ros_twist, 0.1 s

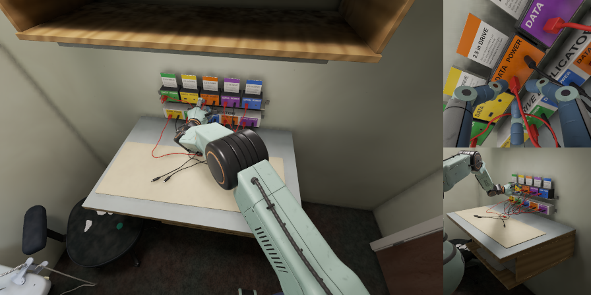R 734 406 1019, 99 -3 -14, -14 -1 -99, 30, tips 0 -23 147, 20 11 146, -20 11 146. Base. Head 8 50. Camera 46 221 1555, 64 9 -77, 14 -99 0

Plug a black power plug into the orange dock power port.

twist: {linear: {x: 0.000, y: 0.000, z: 0.000}, angular: {x: 0.00, y: 0.00, z: 0.00}}
gripper: {position: 0.025}
thumb: {thumb_x: 0.000, thumb_y: 0.055, thumb_z: 0.000}
index: {index_x: -0.049, index_y: -0.027, index_z: 0.010}
middle: {middle_x: 0.044, middle_y: -0.027, middle_z: 0.000}
cmd_vel: {linear: {x: 0.000, y: 0.000}, angular: {z: 0.00}}
head: {pan: 0.00, tilt: 0.00}
